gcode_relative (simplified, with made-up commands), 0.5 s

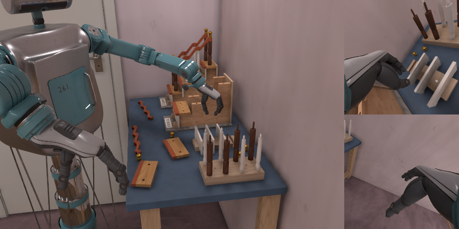R 548 -459 1258, 5 2 -100, 97 26 6, 96, tips 15 -12 123, 21 106 124, 4 106 125. L 535 403 1027, -1 2 -100, -99 -16 0, 24, tips 15 -27 124, 21 -66 125, 4 -67 126. Base. Camera 863 -806 1597, -36 83 -42, 92 38 -4

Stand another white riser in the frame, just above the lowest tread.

T2 G91 G1 X47.0 Y-18.8 Z-39.2 A-1.0 B-0.7 C16.8 S24.2
